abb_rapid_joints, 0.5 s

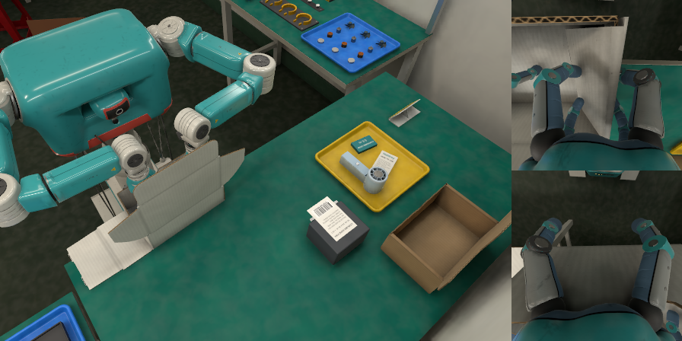R joints 92 33 -76 106 88 -86 44, 405 -38 13, 2 1 -100, 67 74 2, 119, tips 0 -66 123, 66 0 123, 0 66 123, -66 0 123. L joints 86 44 -63 104 89 -96 35, 455 119 55, 1 -1 -100, -74 67 -1, 60, tips 0 35 123, 36 0 123, 0 -39 123, -35 0 123. Torso joints 265. Base. Camera 1050 -123 941, -47 35 -81, 59 81 0
T_ROB_R: MoveAbsJ [92.4,33.2,-75.9,106.0,87.6,-86.2,43.8], vmax, fine, tool0;
T_ROB_R: g_MoveTo 118.7;
T_ROB_R: Set_thumb [0.0,-66.1,123.4];
T_ROB_R: Set_index [65.8,0.0,122.7];
T_ROB_R: Set_middle [0.0,66.0,123.1];
T_ROB_R: Set_ring [-65.8,0.0,123.0];
T_ROB_L: MoveAbsJ [85.9,44.2,-63.2,104.1,88.7,-96.2,34.8], vmax, fine, tool0;
T_ROB_L: g_MoveTo 60.2;
T_ROB_L: Set_thumb [0.0,34.7,122.7];
T_ROB_L: Set_index [36.3,0.0,122.6];
T_ROB_L: Set_middle [0.0,-38.9,122.6];
T_ROB_L: Set_ring [-35.1,0.0,122.8];
Set_torso [265.1];
Set_base [0.0,0.0,0.0];

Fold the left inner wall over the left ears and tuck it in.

T_ROB_R: MoveAbsJ [91.5,33.1,-76.1,105.3,87.8,-85.6,43.1], vmax, fine, tool0;
T_ROB_R: Set_thumb [0.0,-66.1,123.0];
T_ROB_R: Set_index [66.8,0.0,123.7];
T_ROB_R: Set_middle [0.0,66.3,123.1];
T_ROB_R: Set_ring [-61.7,0.0,125.0];
T_ROB_L: MoveAbsJ [84.5,44.8,-63.9,104.3,87.7,-95.6,34.1], vmax, fine, tool0;
T_ROB_L: g_MoveTo 51.7;
T_ROB_L: Set_thumb [0.0,31.6,121.4];
T_ROB_L: Set_index [28.0,0.0,121.4];
T_ROB_L: Set_middle [0.0,-33.9,122.1];
T_ROB_L: Set_ring [-29.0,0.0,121.3];
Set_base [-0.2,0.0,0.0];
